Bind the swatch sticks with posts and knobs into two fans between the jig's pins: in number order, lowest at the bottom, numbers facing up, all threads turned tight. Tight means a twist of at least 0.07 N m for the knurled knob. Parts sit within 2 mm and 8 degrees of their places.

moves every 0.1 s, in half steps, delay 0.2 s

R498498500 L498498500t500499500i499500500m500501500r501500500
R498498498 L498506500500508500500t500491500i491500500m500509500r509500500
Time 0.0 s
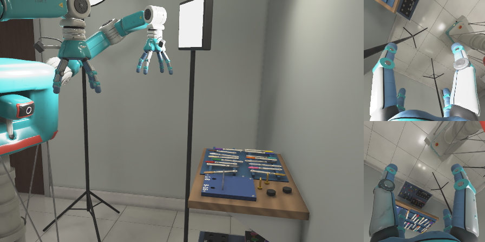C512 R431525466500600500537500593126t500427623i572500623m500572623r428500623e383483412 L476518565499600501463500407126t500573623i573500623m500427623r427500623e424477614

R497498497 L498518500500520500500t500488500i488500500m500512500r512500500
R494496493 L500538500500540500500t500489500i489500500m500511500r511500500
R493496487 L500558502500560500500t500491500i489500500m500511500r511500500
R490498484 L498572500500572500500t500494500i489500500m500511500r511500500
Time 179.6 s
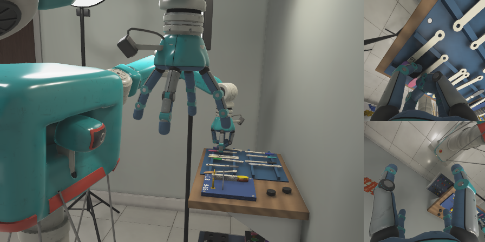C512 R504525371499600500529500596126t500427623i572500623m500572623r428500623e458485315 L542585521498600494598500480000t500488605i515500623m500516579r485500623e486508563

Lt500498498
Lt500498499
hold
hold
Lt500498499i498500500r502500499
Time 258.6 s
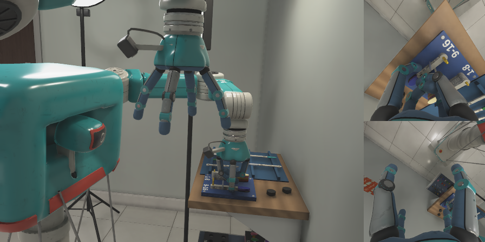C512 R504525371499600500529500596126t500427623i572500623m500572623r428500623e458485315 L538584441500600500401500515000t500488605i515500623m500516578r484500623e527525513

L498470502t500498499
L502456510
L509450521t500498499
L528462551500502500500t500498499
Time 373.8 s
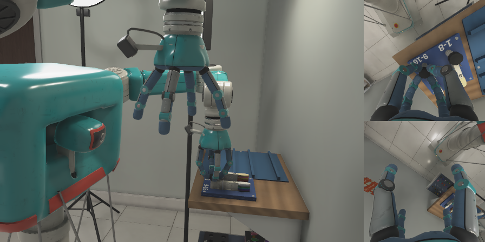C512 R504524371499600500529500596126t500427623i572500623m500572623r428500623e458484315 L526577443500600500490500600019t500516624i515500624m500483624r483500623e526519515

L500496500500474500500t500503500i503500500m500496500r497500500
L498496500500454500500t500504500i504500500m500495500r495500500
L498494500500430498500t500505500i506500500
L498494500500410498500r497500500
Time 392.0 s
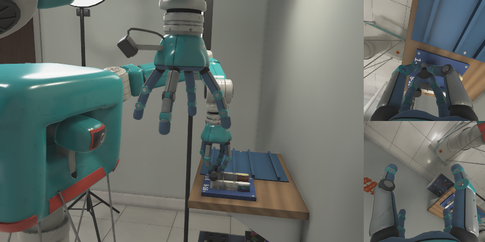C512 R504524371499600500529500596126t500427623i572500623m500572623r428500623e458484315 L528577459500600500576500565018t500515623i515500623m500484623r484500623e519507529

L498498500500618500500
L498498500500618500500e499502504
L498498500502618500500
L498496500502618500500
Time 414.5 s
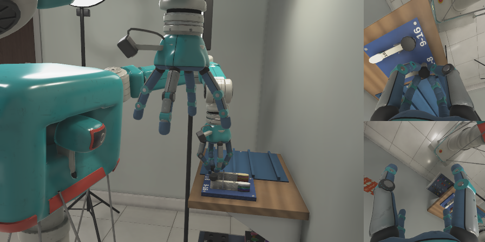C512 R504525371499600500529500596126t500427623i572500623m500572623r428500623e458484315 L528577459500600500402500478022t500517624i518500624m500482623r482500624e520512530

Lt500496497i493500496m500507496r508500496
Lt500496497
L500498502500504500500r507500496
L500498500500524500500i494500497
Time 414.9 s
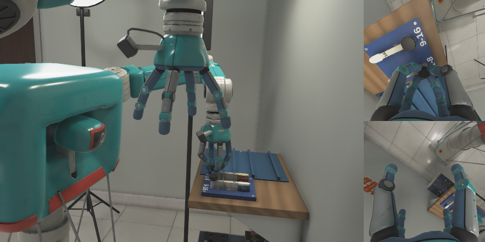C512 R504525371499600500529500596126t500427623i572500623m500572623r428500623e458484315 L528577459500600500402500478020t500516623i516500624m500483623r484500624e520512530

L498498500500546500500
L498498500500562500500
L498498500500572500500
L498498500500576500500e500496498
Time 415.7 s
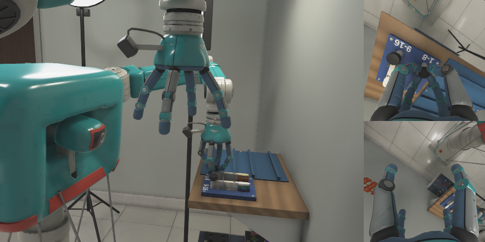C512 R504524371499600500529500596126t500427623i572500623m500572623r428500623e458484315 L528577459500600500414500550019t500515623i516500623m500483622r484500623e520512530

hold
hold
hold
hold
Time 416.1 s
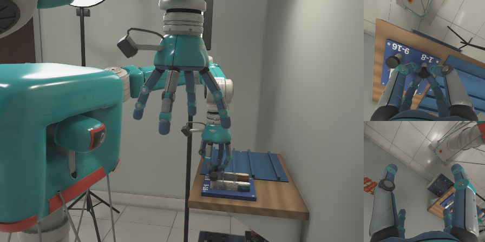C512 R504525371499600500529500596126t500427623i572500623m500572623r428500623e458484315 L528577459500600500415500553019t500515623i516500623m500483622r484500623e520512530

L498498500500530500500
L498498500500556500500
L498498500500542500500
hold
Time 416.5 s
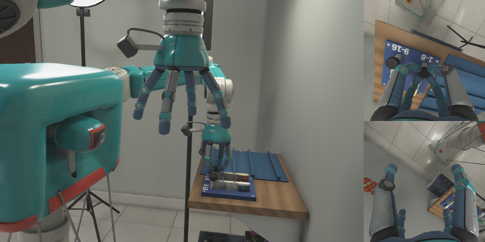C512 R504525371499600500529500596126t500427623i572500623m500572623r428500623e458484315 L528577459500600500424500565019t500515623i516500623m500483622r484500623e520513530

hold
hold
L500498500502530500500
L500498500502554500500
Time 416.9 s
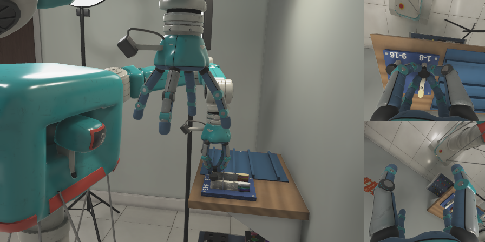C512 R504525371499600500529500596126t500427623i572500623m500572623r428500623e458484315 L528577459500600500432500574019t500515623i516500623m500483622r484500623e520513530

L498498500500540500500
hold
hold
hold
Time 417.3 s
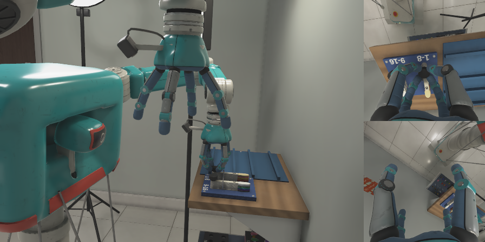C512 R504525371499600500529500596126t500427623i572500623m500572623r428500623e458484315 L528577459500600500454500589019t500515623i516500623m500483622r484500623e520513530

L498496500500530500500
L498496500500554500500
L498498500500540500500
hold
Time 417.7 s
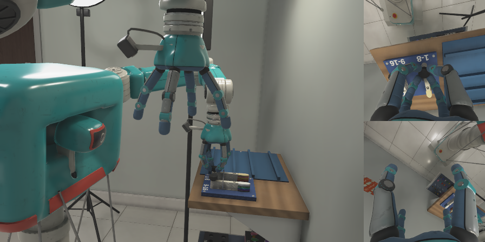C512 R504525371499600500529500596126t500427623i572500623m500572623r428500623e458484315 L528577459500600500467500594019t500515623i516500623m500483622r484500623e520514530

hold
hold
hold
Li495500499m500504499r505500498
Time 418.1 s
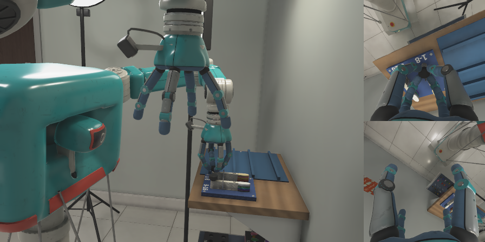C512 R504525371499600500529500596126t500427623i572500623m500572623r428500623e458484315 L528577459500600500478500598019t500515623i516500623m500483622r484500623e520514530

Lt500499499i498500499m500502499r502500499
L498498500500498500500t500501500i501500500m500499500r499500500
L498496500500492500500t500502500i502500500m500498500r498500500
L498496500500474500500t500503500i503500500m500497500r497500500e500492498
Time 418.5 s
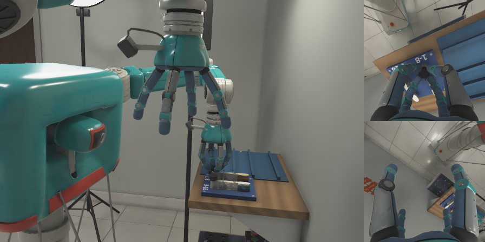C512 R504525371499600500529500596126t500427623i572500623m500572623r428500623e458484315 L528577459500600500478500597020t500516623i516500623m500483623r484500623e520514530

L500494500500454498500t500504500i504500500m500496500r496500500
L500494500500430498500t500504500
L498494500498410500500t500503500i503500500m500498500r497500500
L498496500498400500500t500502500
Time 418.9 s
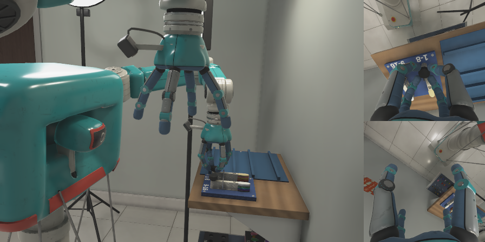C512 R504524371499600500529500596126t500427623i572500623m500572623r428500623e458484315 L528577459500600500454500589027t500519623i520500623m500480623r480500623e520513530

L498496500500398500500e500492498
L498498500500398500500
L500498500500398498500
L500498500500398498500
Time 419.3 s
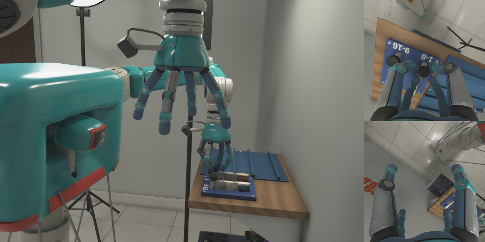C512 R504525371499600500529500596126t500427623i572500623m500572623r428500623e458484315 L528577459500600500406500534030t500522623i522500623m500478623r478500623e520512530

L498500500498404500500e499492496
L498500500498440500500
L498498500500478500500
hold
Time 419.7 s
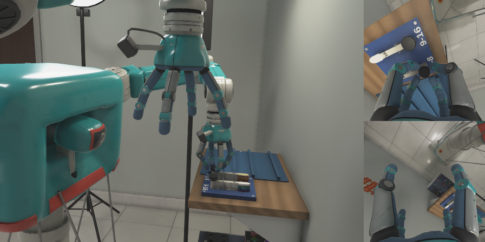C512 R504525371499600500529500596126t500427623i572500623m500572623r428500623e458484315 L528577459500600500406500465030t500522623i522500623m500478623r478500623e520511530

hold
Lt500496500i496500500m500503500r505500500
Lt500495500i495500500m500504500
Lt500495500r505500500
Lt500495500i495500500m500504500r506500500
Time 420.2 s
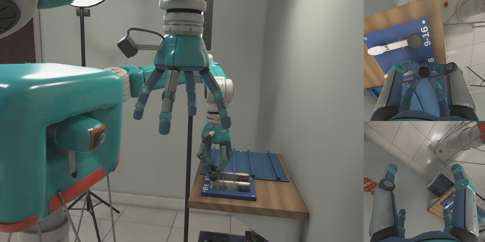C512 R504524371499600500529500596126t500427623i572500623m500572623r428500623e458484315 L528577459500600500408500462028t500520623i521500623m500479623r480500623e520511529

Lt500495500i495500500m500504500r506500500
Lt500497500i497500500m500504500r501500499
Lt500498499i496500498m500503499r505500498
Lt500496497i493500496m500506497r508500496
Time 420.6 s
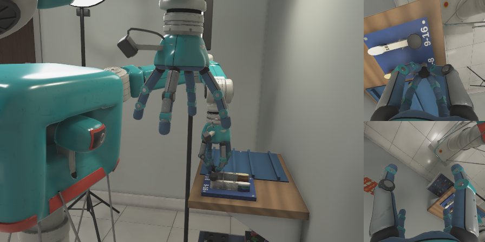C512 R504524371499600500529500596126t500427623i572500623m500572623r428500623e458484315 L528577459500600500408500462020t500516624i517500624m500483624r483500624e520511529

L498498500500504500500
L498498500500524500500i494500497r507500497
L498498500500546500500m500505498
L498498500500562500500
L498498500500572500500
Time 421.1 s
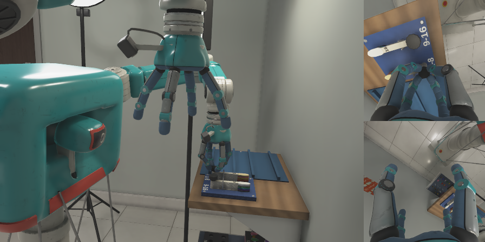C512 R504525371499600500529500596126t500427623i572500623m500572623r428500623e458484315 L528577459500600500404500473019t500516623i516500623m500483623r484500624e520511530

L500498500500576500500
L500498500500572500500
L498498500500546500500
L498498500500518500500
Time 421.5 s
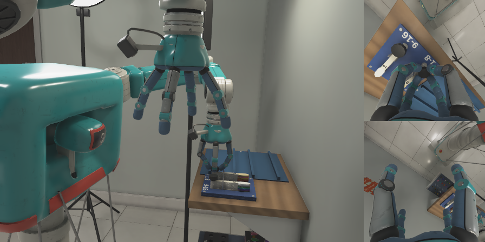C512 R504524371499600500529500596126t500427623i572500623m500572623r428500623e458484315 L528577459500600500403500525019t500516623i516500623m500483623r484500624e520513530

hold
hold
hold
hold
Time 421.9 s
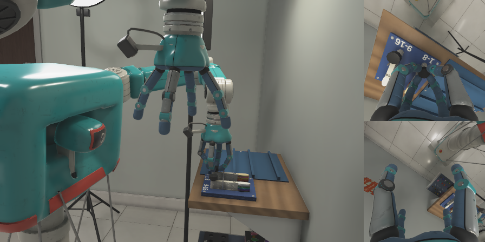C512 R504525371499600500529500596126t500427623i572500623m500572623r428500623e458484315 L528577459500600500407500538019t500515623i516500623m500483623r484500624e520513530

hold
hold
L500498500500530500500
L500498500500554500500e500494498
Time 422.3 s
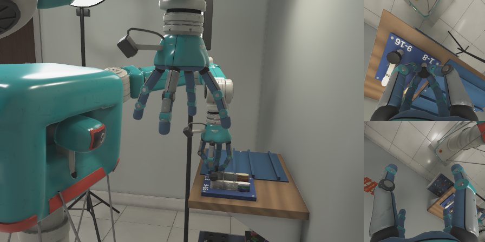C512 R504524371499600500529500596126t500427623i572500623m500572623r428500623e458484315 L528577459500600500407500538019t500515623i516500623m500483623r484500624e520513530

L500498500500542498500
hold
L500498500500504500500
hold
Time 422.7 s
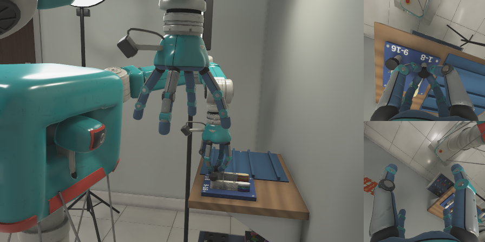C512 R504525371499600500529500596126t500427623i572500623m500572623r428500623e458484315 L528577459500600500420500560019t500515623i516500623m500483623r484500623e520512530

hold
hold
hold
hold
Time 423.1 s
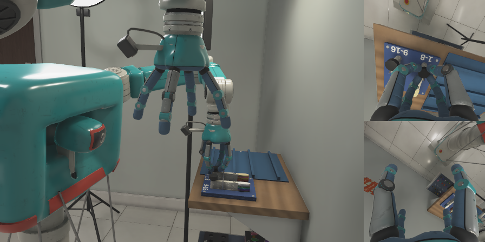C512 R504524371499600500529500596126t500427623i572500623m500572623r428500623e458484315 L528577459500600500421500561019t500515623i516500623m500483623r484500623e520512530

Lt500497499m500506497
L498498500500516500500
L498498500500544500500
L498498500500548500500
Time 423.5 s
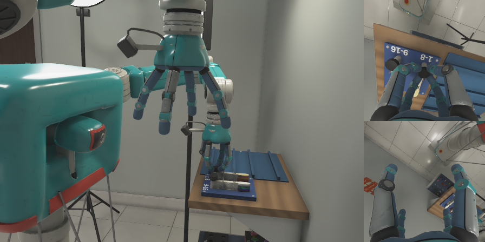C512 R504524371499600500529500596126t500427623i572500623m500572623r428500623e458484315 L529577459500600500421500562020t500516623i516500623m500483623r484500624e520512530

L498498500500526500500
hold
hold
Lt500498499i496500499m500505498r505500498
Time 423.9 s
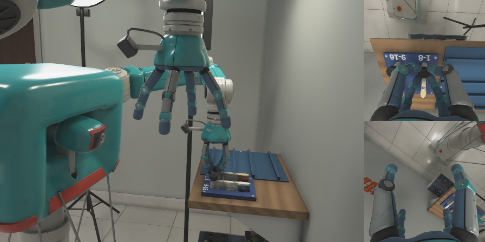C512 R504525371499600500529500596126t500427623i572500623m500572623r428500623e458484315 L528577459500600500439500580020t500516623i516500623m500483623r484500624e520513530

L498498500500498500500t500499499i499500499m500502499r502500499
L498498500500496500500t500501500i501500500m500499500r499500500
L498496500500490500500t500502500i502500500m500498500r498500500
L498496500500474500500t500504500i503500500m500497500r497500500
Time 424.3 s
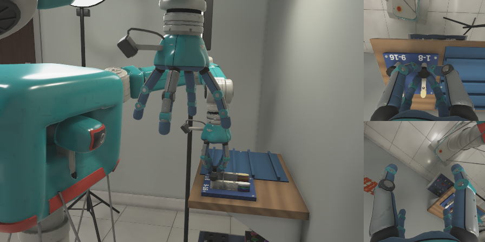C512 R504525371499600500529500596126t500427623i572500623m500572623r428500623e458484315 L528577459500600500438500579021t500516623i517500623m500482623r483500624e520513530

L500494500500456498500t500505500i504500500m500496500r496500500
L500494500500434498500r496500500
L498494500500418500500m500499500
L498496500500412500500
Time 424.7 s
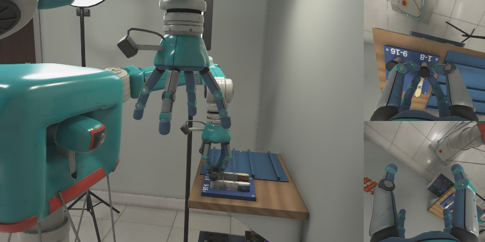C512 R504525371499600500529500596126t500427623i572500623m500572623r428500623e458484315 L529577459500600500417500555029t500521623i521500623m500478623r480500624e520512530

L498496500498410500500i501500500m500500501e499492496
L498498500498410500500m500499500
L498498500500410500500
L498500500500410500500t500501500
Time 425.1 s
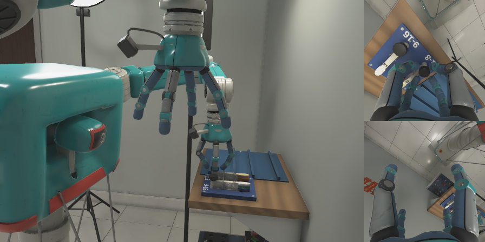C512 R504524371500600500529500596126t500427623i572500623m500572623r428500623e458484315 L528577459500600500400500492031t500522623i522500623m500478623r478500624e520511530

L500500500500416498500
L498500500500446498500
L498498500
hold
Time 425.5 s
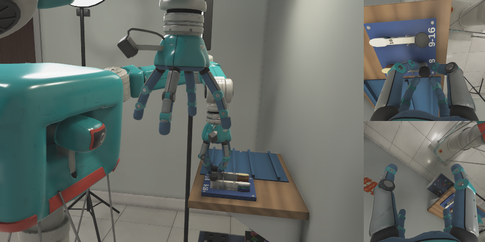C512 R504525371499600500529500596126t500427623i572500623m500572623r428500623e458484315 L528577459500600500420500440032t500522623i522500623m500477623r478500624e520511530

hold
Lt500496500i496500500m500504500r506500499
Li495500500m500505500
Lt500496500i495500500r506500499
Lt500496500i495500500m500505500r505500500
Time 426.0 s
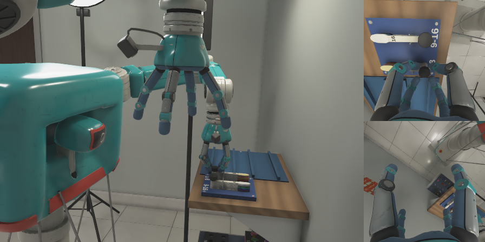C512 R504525371499600500529500596126t500427623i572500623m500572623r428500623e458484315 L528577459500600500420500439027t500520623i520500623m500479623r481500623e520511530

Lt500496500i495500500m500505500r505500500
Lt500496500i499500500m500505500r499500500
Lt500499500i497500499m500502499r503500499
Lt500496498i492500496m500506497r508500496
L498498500500504500500
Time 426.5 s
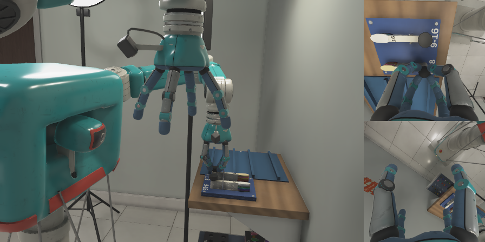C512 R504525371499600500529500596126t500427623i572500623m500572623r428500623e458484315 L528577459500600500420500439020t500517624i517500624m500483624r483500624e520511530

L498498500500522500500r507500497e500496498
L498500500500544500500i493500497
L498498500500562500500
L498498500500574500500
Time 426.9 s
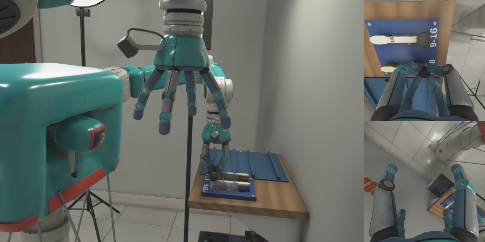C512 R504525371499600500529500596126t500427623i572500623m500572623r428500623e458484315 L528577459500600500414500449019t500516623i516500623m500484623r484500623e520511530

L498498500500578500500
L498498500500572500500
L498498500500546500500
Le500494498
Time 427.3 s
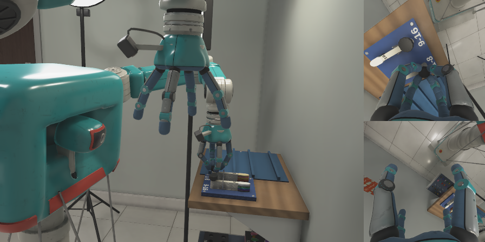C512 R504524371499600500529500596126t500427623i572500623m500572623r428500623e458484315 L528577459500600500400500500019t500516623i516500623m500484623r484500623e520512530

hold
hold
hold
hold
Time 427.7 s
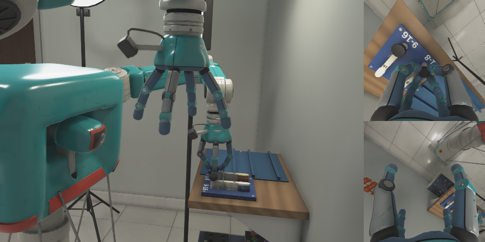C512 R504525371499600500529500596126t500427623i572500623m500572623r428500623e458484315 L528577459500600500401500512020t500517623i517500623m500484623r484500623e520511530

hold
hold
L498498500502530500500
L498498500502556500500
